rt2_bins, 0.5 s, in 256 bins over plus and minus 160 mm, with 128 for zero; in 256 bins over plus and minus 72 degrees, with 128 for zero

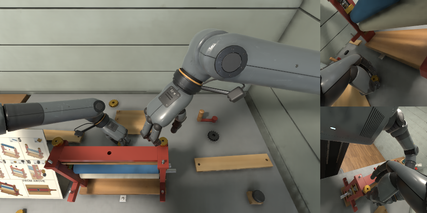R 324 -14 331, 0 0 -100, -52 85 0, 37, tips 17 20 124, 26 74 125, 6 74 124, -13 40 67. L 449 187 20, 1 0 -100, 34 94 0, 16, tips 17 -30 123, 25 -61 124, 6 -63 124, -13 -40 62. Base. Head 0 50. Camera 127 0 680, 64 0 -77, 0 -100 0

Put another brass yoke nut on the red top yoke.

0 128 128 128 128 128 128 157 128 128 128 128 128 128 128 128 128 128 128 128 128 128 155 128 128 128 252 128 128 128 128 128 128 128 128 128 128 127 126 128 128 128 128 128
